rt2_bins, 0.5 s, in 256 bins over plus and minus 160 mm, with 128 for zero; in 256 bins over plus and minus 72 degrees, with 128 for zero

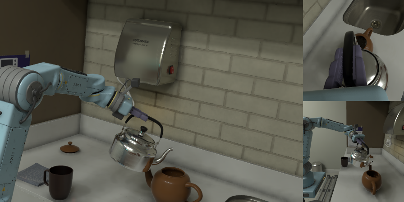R 584 -106 1183, 52 -74 -43, -82 -57 -1, 15. Base. Camera -471 -737 1524, 84 49 -23, 52 -85 10

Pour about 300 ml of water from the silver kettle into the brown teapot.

0 117 144 129 112 117 129 255 128 128 128
